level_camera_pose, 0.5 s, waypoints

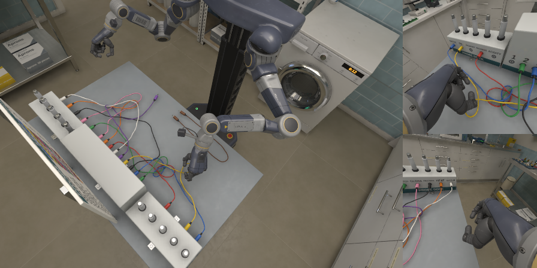R -393 851 857, 9 91 -41, -98 0 -21, 10, tips 17 29 107, 17 65 108, 7 44 74, -10 41 66, -21 39 60. L 19 903 312, -42 91 0, -15 -7 99, 10, tips 17 -29 107, 17 -65 108, 7 -43 74, -10 -40 66, -22 -39 59. Base. Camera 982, 9 88 47, 100 -10 0
R402713464509591459402500479010t500500500i500500500m500500500r500500500l500500500 L505726328458591500485493599010t500500500i500500500m500500500r500500500l500500500 B500500500

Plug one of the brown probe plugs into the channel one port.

Rt499500500 L500726369463591519540497592011r500501499
